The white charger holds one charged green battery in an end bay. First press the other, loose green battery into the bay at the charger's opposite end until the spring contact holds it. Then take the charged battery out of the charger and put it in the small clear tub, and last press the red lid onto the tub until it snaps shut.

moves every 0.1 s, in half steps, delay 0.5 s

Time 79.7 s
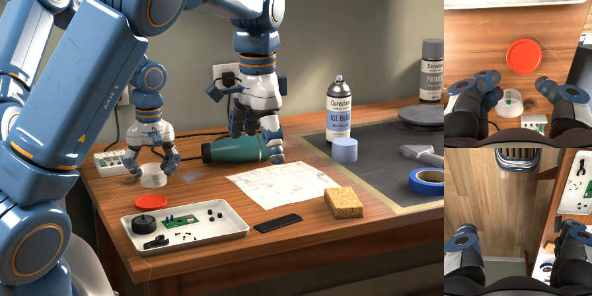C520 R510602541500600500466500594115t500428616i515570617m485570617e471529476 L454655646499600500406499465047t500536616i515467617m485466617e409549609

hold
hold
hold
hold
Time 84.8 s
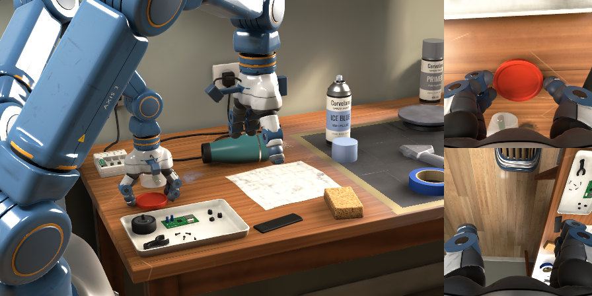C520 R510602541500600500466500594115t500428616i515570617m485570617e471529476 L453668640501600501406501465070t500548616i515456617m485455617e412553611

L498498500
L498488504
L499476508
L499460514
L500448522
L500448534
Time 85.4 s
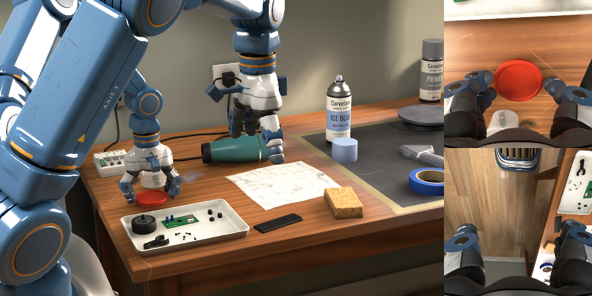C520 R510602541500600500466500594115t500428616i515570617m485570617e471529476 L453667640501600500406501465070t500548616i515456617m485455617e412553611

L499458542
L498472556
L497484566
L499492570
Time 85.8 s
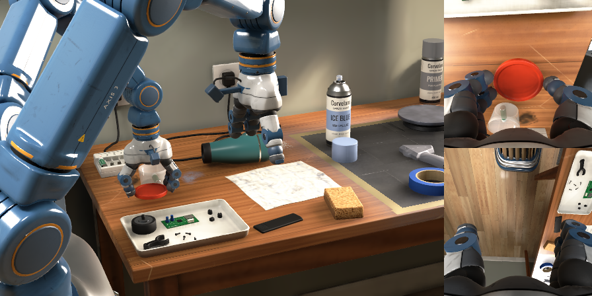C520 R510602541500600500466500594115t500428616i515570617m485570617e471529476 L453660642501600501406501465070t500548616i515456617m485455617e409549609

L497492570
L497492568
L498494562
L499496546
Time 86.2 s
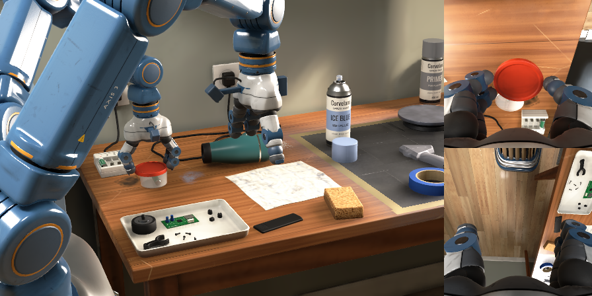C520 R510602541500600500466500594115t500428616i515570617m485570617e471529476 L453652653501600500406501465070t500548616i515456617m485455617e408552611

L498496530
hold
hold
L500500500
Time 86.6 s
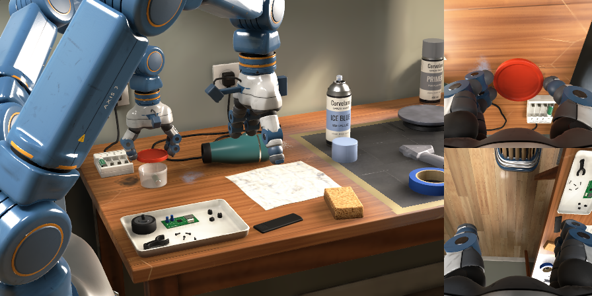C520 R510602541500600500466500594115t500428616i515570617m485570617e471529476 L453650669501600500406501465070t500548616i515456617m485455617e410560616

hold
hold
hold
hold
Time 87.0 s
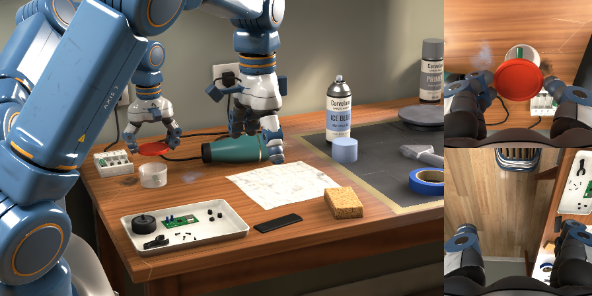C520 R510602541500600500466500594115t500428616i515570617m485570617e471529476 L452650674501600500406501465070t500548616i515456617m485455617e411563617

hold
L499512490e492502503
L498528478
L496532478502500502500
L497530484
L499524490
L500518496
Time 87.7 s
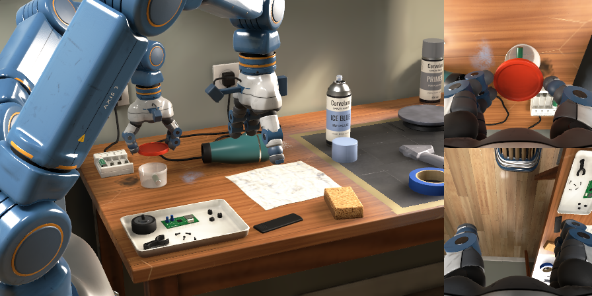C520 R510602541500600500466500594115t500428616i515570617m485570617e471529476 L453651674501600500406501465070t500548616i515456617m485455617e410563617

L500514500
L498512500
L498512500
L498512500
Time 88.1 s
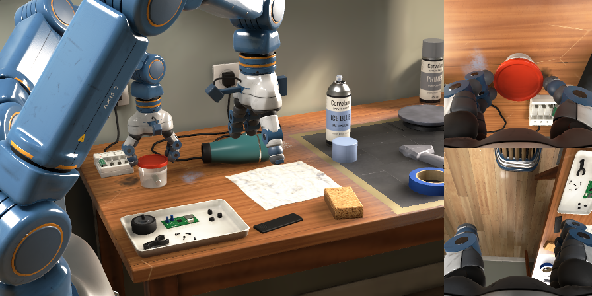C520 R510602541500600500466500594115t500428616i515570617m485570617e471529476 L452658670500600501406501465070t500548616i515456617m485455617e410564617

L498514500
L498516500
Li499503500m499504500
hold
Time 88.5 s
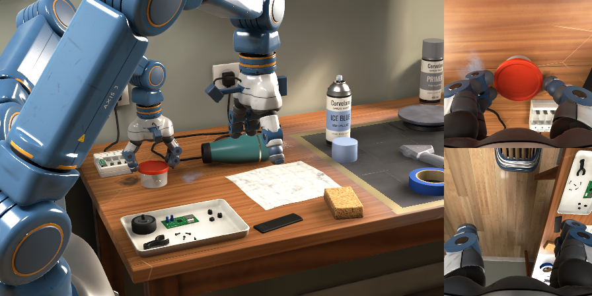C520 R510602541500600500466500594115t500428616i515570617m485570617e471529476 L452660670501600502406501465069t500548616i515457617m485456617e411565618

hold
L498516500t500492500i499504500m500505500
L498518500i499505500m500506500
L498520498t500491500
L498522498t500490499i499506500m500507500
L498524500i499507500
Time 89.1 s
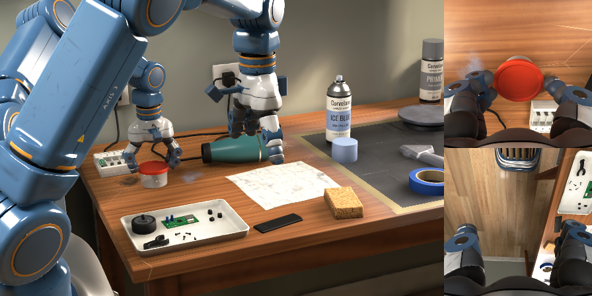C520 R510602540500600500466500594115t500428616i515570617m485570617e471529476 L452661670501600502406502465069t500548616i515457617m485456617e411565618

L496526500
L498520500t500488499i499508499m501509499
L498520500
Lt500487499i498509499m501511499
hold
Lt500486499i500510499
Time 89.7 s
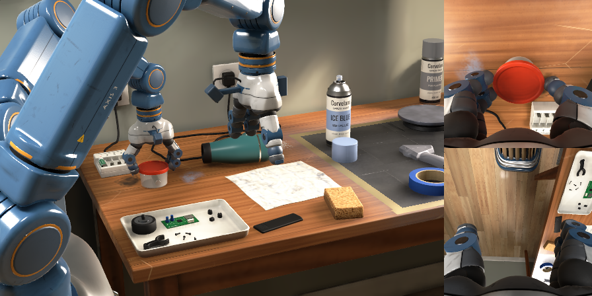C520 R510602540500600500466500594115t500428616i515570617m485570617e471529476 L452662670501600502406502465070t500548615i515457617m484455617e411567618

hold
hold
L498510498
L498502498
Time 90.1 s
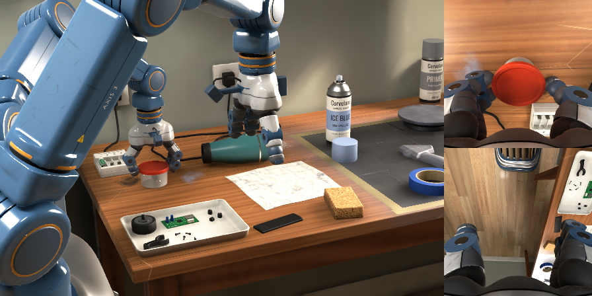C520 R510602540500600500466500594115t500428616i515570617m485570617e471529476 L452663670501600502406502465069t500548615i516457617m484456617e411567619

L498496500
L498490500
L498490500
hold
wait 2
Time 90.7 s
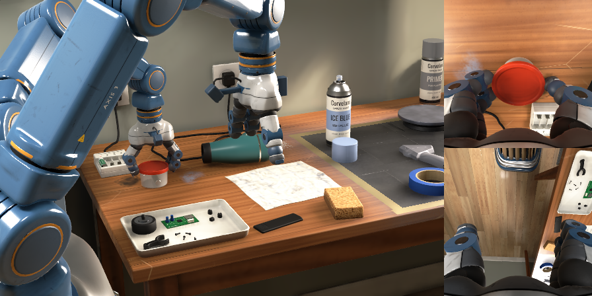C520 R510602541500600500466500594115t500428616i515570617m485570617e471529476 L452662670501600502406501465069t500548615i516457617m484455617e411566618

hold
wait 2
L500504500
L500506500i498511499m501512499
L500506500
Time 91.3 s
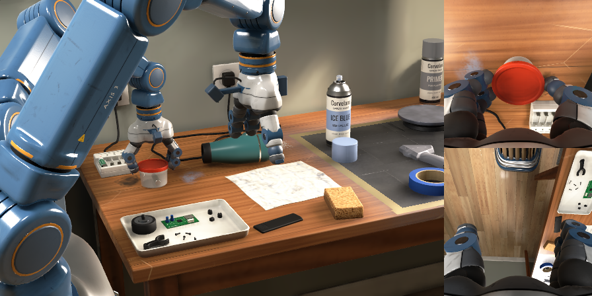C520 R510602541500600500466500594115t500428616i515570617m485570617e471529476 L452661670500600501406501465069t500548616i516457617m484455617e411566618

L500506498t500489499i499508499m500509499
Lt500496500i500503500m500503500
Lt500501500i501500500m500499500
L498502500t500501500i501499500
Lt500502500i500498500m501498500
Lt500502500i500497500m500497500
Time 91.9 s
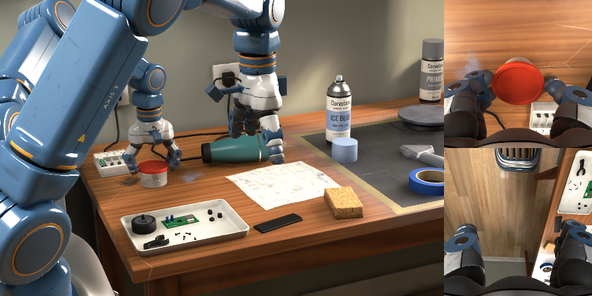C520 R510602541500600500466500594115t500428616i515570617m485570617e471529476 L452662670500600501406501465069t500548616i516457617m484455617e411566618

Lt500504500i500496500m500496500
hold
Lt500501500i500496500
Li499497500m501499500
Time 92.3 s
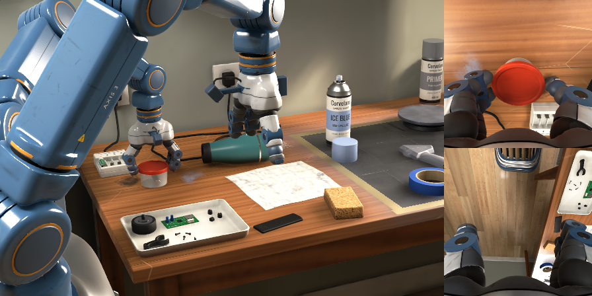C520 R510602541500600500466500594115t500428616i515570617m485570617e471529476 L452662670501600502406501465073t500550616i516455617m484454617e411566618

L500498500i499498500
L500492500
L500482500498500500500
L500476500
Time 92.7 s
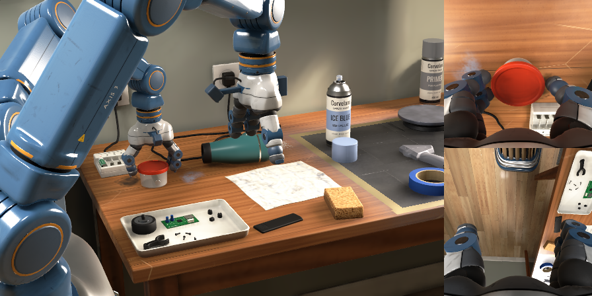C520 R510602541500600500466500594115t500428616i515570617m485570617e471529476 L452663670500600501406501465080t500553616i516451617m484450617e411566618

L498476500
L498478500
L500480500
L500488500
hold
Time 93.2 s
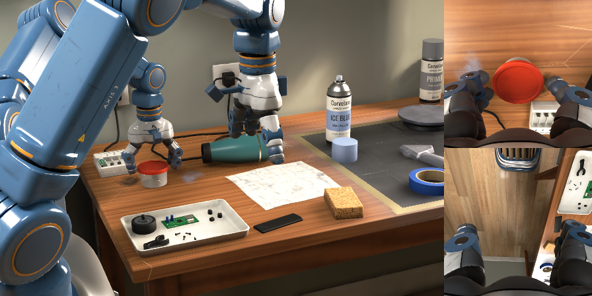C520 R510602541500600500466500594115t500428616i515570617m485570617e471529476 L452660670500600501406500465080t500552616i515450617m485450617e411565618

hold
hold
hold
hold
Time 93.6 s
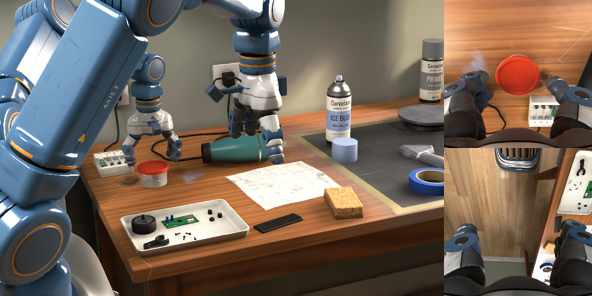C520 R510602541500600500466500594115t500428616i515570617m485570617e471529476 L452656670500600501406500465080t500552616i515450617m485450617e410563617

Lt500494500i500506500m500506500
L500502502t500488500i500511500m500511500
Lt500487500i500512500m500512500
L500502502t500488500i500512500m500512500
L498502500t500488500i500512500m500512500
L498502500t500497500i500502500m500502500
Lt500489497i500509498m500509498
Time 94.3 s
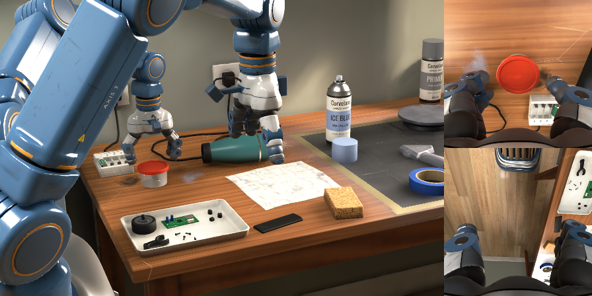C520 R510602541500600500466500594115t500428616i515570617m485570617e471529476 L452656670500600500406500465072t500548616i515454617m485453617e411563617

L500502500t500497500i500504500m500504500
Lt500494499i500506499m500506499
Lt500486495i500512496m500512496
L500500500t500500501i500501500m500501500
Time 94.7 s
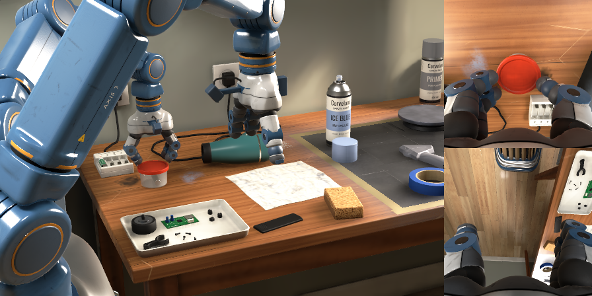C520 R510602541500600500466500594115t500428616i515570617m485570617e471529476 L452656671500600500406500465048t500535616i515465617m485465618e411564617

L500502500t500493498i500506498m500507498
Lt500506503i500496502m500496502
L498504498t500505502
L498510498
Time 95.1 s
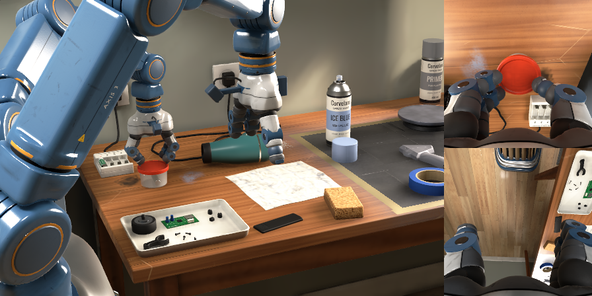C520 R510602541500600500466500594115t500428616i515570617m485570617e471529476 L452657671500600500406500465035t500529614i515471616m485471616e411564617

L500514500
L500514500
L500520500
L500526500498500500500
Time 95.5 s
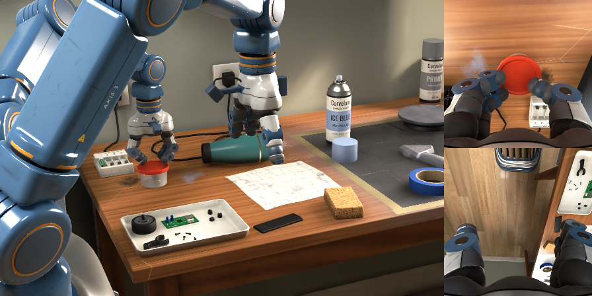C520 R510602541500600500466500594115t500428616i515570617m485570617e471529476 L452657671500600500406500465033t500528615i515473616m485473616e411564618

L498530500t500502501m500498501
L498534500i500498501
L498536500
L498538498
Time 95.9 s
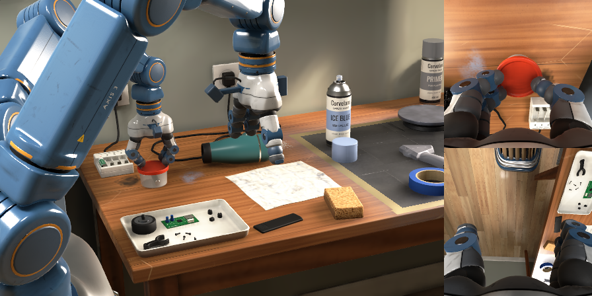C520 R510602540500600500466500594115t500428616i515570617m485570617e471529476 L452658671500600501406500465037t500530615i515471617m485471617e411565618

Lt500502502
Lm499497501
Lt500501501i500499501m500500501
Lt500498500i500502500m500502500
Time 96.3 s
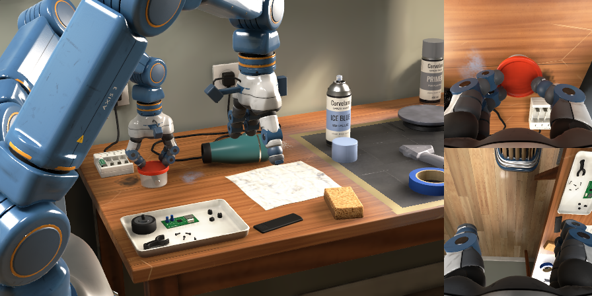C520 R510602540500600501466500594115t500428616i515570617m485570617e471529476 L452659671500600501406500465037t500530615i515471617m485471617e412566618

Lt500496499i500504499m500504499
hold
Lt500495499m500504499
L500536500t500494499i500503499m500504499
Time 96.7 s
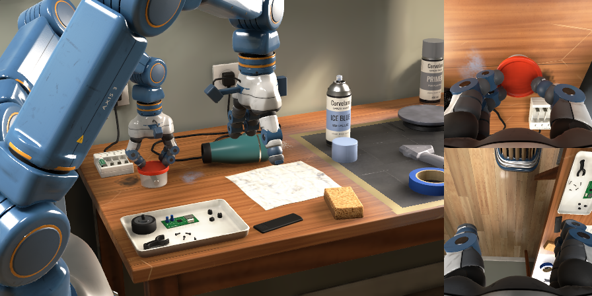C520 R510602540500600500466500594115t500428616i515570617m485570617e471529476 L452659671500600501406500465037t500530615i515471617m485471617e412566618

Li500503500
Li500502500
Lt500497500
Li500499501m500499501
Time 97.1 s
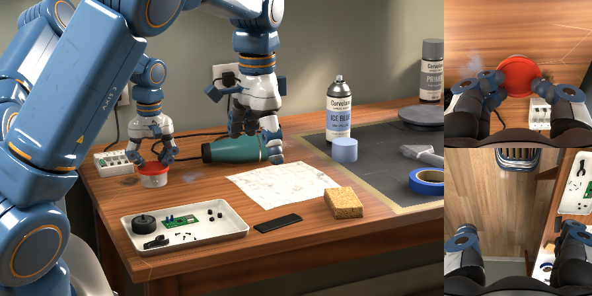C520 R510602540500600500466500594115t500428616i515570617m485570617e471529476 L452659671499600500406499465033t500529614i515474615m485474616e412566618

Lt500499501
Li500497502m500497502
Lt500500502
hold
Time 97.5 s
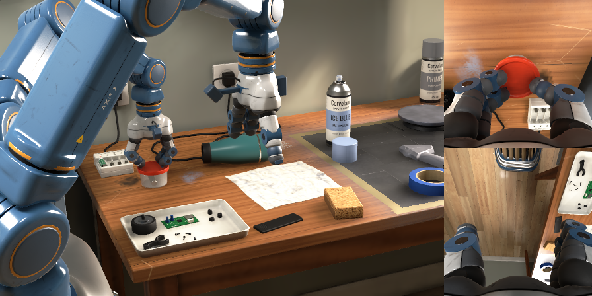C520 R510601540500600500466500594115t500428616i515570617m485570617e471529476 L451659670498600500407498464029t500528613i516477615m485477615e412566618

Li499495502m500496502
Lt500504503m500495502
Lt500505503
Li500494502m500494502
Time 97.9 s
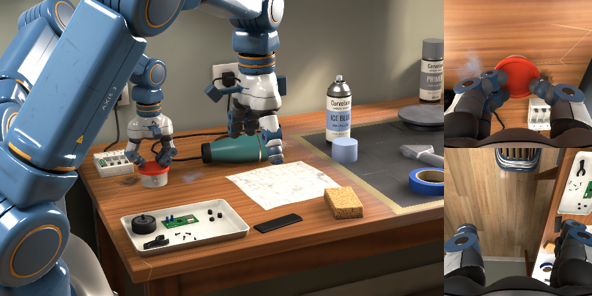C520 R510602540500600500466500594115t500428616i515570617m485570617e471529476 L452659671499600500406499465026t500525612i516477614m485477615e412566618

Lt500506504
Li500494503
hold
hold
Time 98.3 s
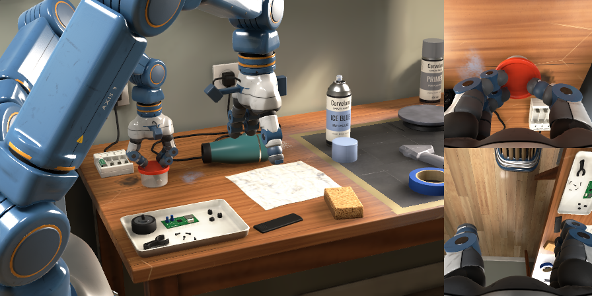C520 R510602540500600500466500594115t500428616i515570617m485570617e471529476 L452659671500600500406500465025t500524612i516477614m485477615e412566618

Lm500495503
hold
hold
hold
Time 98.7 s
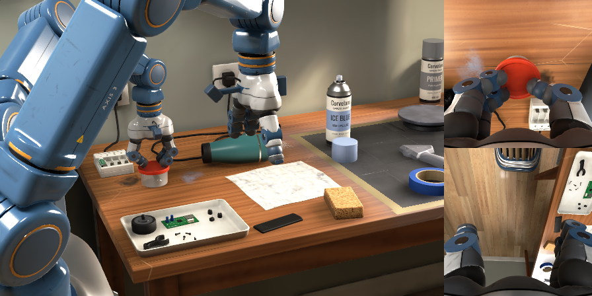C520 R510601540500600500466500594115t500428616i515570617m485570617e471529476 L452659671499600500406500465025t500524612i516477614m485476615e412566618

hold
hold
hold
L500538498t500507503
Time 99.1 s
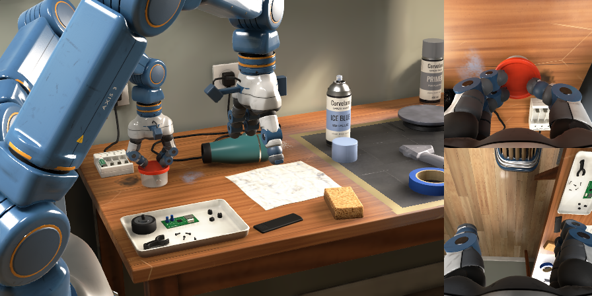C520 R510601540500600500466500594115t500428616i515570617m485570617e471529476 L452659671500600500406500465025t500524612i516477615m485476615e412566618

L500544498
L500550498
L500554498
L500556498
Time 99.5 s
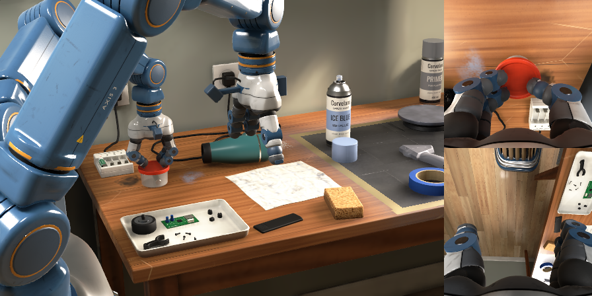C520 R510601540500600500466500594115t500428616i515570617m485570617e471529476 L452659671500600501406500465025t500524612i516477615m485476615e412566618

hold
hold
L498540498
L498524498
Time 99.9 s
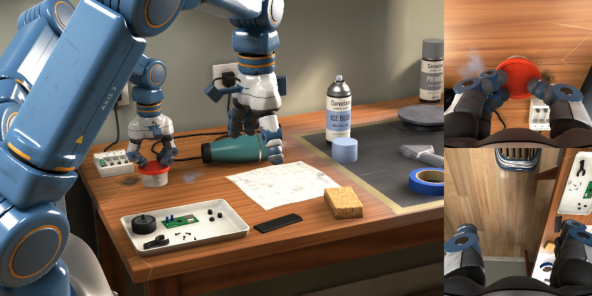C520 R510601539500600501466499594115t500428616i515570617m485570617e471529476 L452659671500600501406500465025t500525612i516477614m485477615e412567618

L498510500
L498496500t500506504m500494503
L498490498
L500486498t500505502i500495501m500494501
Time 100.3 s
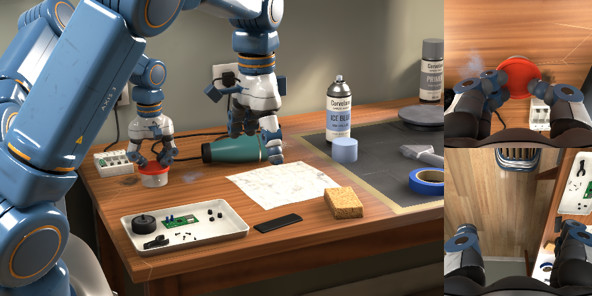C520 R510602540500600501466500594115t500428616i515570617m485570617e471529476 L452659671500600501406500465025t500525612i516477614m485477614e412567618

L502484500t500509501i500490501m500490501
L502490500t500514500i500485500m500485500
L500496500t500518500i500481500m500482500
Lt500517500i500483500m500483500
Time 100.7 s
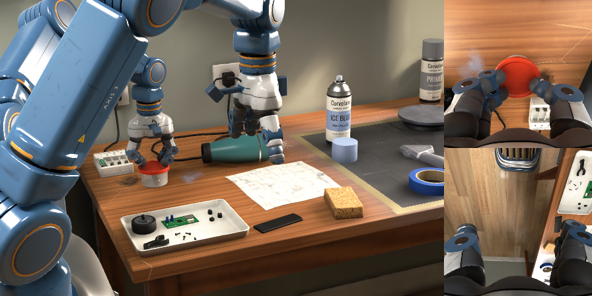C520 R510602541500600500466500594115t500428616i515570617m485570617e471529476 L452658671500600500406500465034t500529615i516472617m485473617e411565618

hold
hold
hold
hold
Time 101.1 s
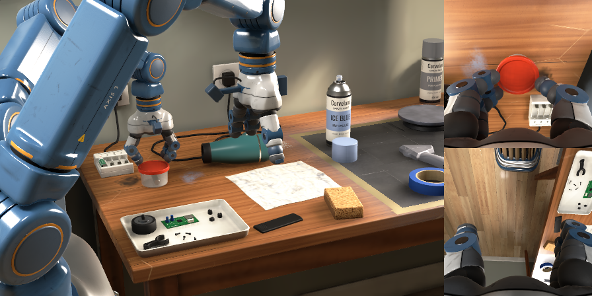C520 R510602541500600500466500594115t500428616i515570617m485570617e471529476 L452656671500600500406500465058t500541616i516461618m485461618e411564617

hold
hold
hold
hold
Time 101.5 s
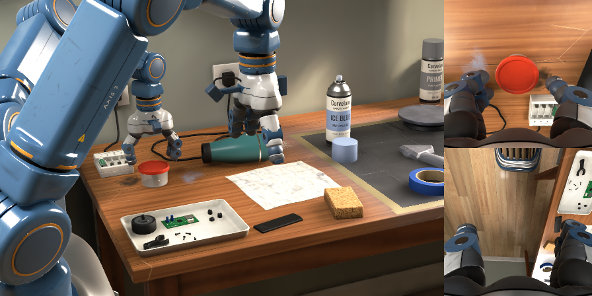C520 R510602541500600500466500594115t500428616i515570617m485570617e471529476 L452656671500600500406500465081t500553616i516449618m485449618e411564617

L500512502
L500522502
L500524502
L500522502
L500518500
L500512500e496510504
L500506500e494506502
hold
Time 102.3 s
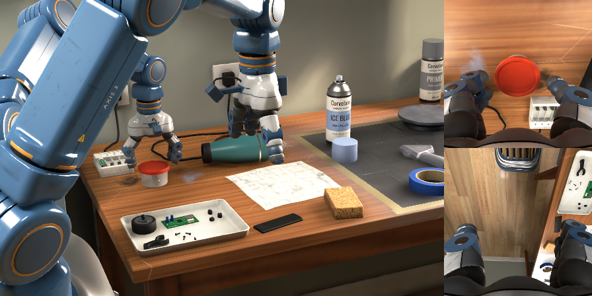C520 R510602541500600500466500594115t500428616i515570617m485570617e471529476 L452659671500600500406500465081t500553616i516449618m485449618e412566618

hold
Lt500498500i500502500m500502500
Lt500496500i500504500m500504500
hold
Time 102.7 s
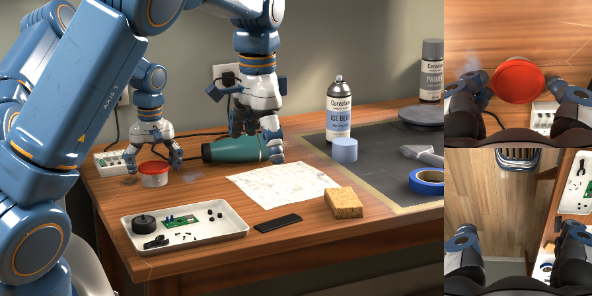C520 R510602541500600500466500594115t500428616i515570617m485570617e471529476 L452663671500600500406500465081t500553616i516449618m485449618e412569619

Lt500496500i500504500m500504500
Lt500496500i500504500m500504500
Lt500499500i500505500m500504500
Lt500501500m500499500
Lt500497500i499502500m500502500
Lt500492499i499504499m500505499
